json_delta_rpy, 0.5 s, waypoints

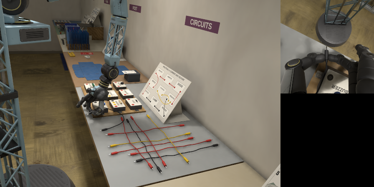R 350 -208 34, -40 13 -91, 7 99 11, 5, tips 0 -17 155, 30 97 176, 0 11 159, -30 108 170. Base. Camera -431 -1201 712, 72 58 -39, 65 -75 8

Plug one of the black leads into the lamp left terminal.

{"arm": {"position": {"x": 57.2, "y": 71.2, "z": 78.8}, "rotation": {"roll": -5.4, "pitch": -21.5, "yaw": -9.7}, "grip": 0.00, "thumb": {"thumb_x": 0.0, "thumb_y": 9.6, "thumb_z": -4.3}, "index": {"index_x": 0.0, "index_y": -3.0, "index_z": 1.0}, "middle": {"middle_x": 0.0, "middle_y": -15.5, "middle_z": -8.7}, "ring": {"ring_x": 0.0, "ring_y": -4.8, "ring_z": 2.6}}}
